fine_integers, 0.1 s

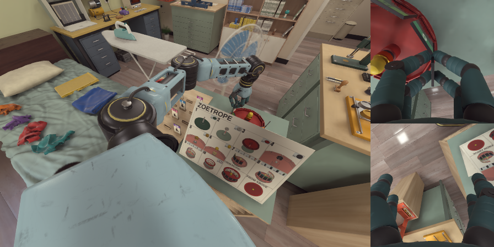R 418 -215 355, 0 0 -100, 0 100 0, 112, tips 19 -66 131, 19 66 131, -19 66 131, -19 -66 131. L 594 336 125, 2 -1 -100, -13 99 -1, 0, tips 18 8 130, 19 -7 130, -19 -6 131, -19 8 131. Base. Head 59 54. Camera 92 63 624, 30 50 -81, 85 -52 0
41798,-21549,35535,4,-31397,25,11170,1858,-6585,13116,1857,6570,13121,-1857,6570,13121,-1857,-6570,13121,59362,33562,12522,-2087,31142,-120,0,1841,769,12977,1857,-650,13039,-1857,-599,13093,-1857,797,13077,0,0,0,10233,9422

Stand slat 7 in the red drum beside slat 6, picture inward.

41791,-21539,35537,5,-31397,13,11170,1858,-6583,13117,1857,6567,13123,-1857,6567,13122,-1857,-6567,13122,59362,33552,11841,-2088,31138,-122,55,1840,-700,12212,1857,1556,11818,-1857,1885,11595,-1857,-1785,11579,16,-8,4,10212,9413
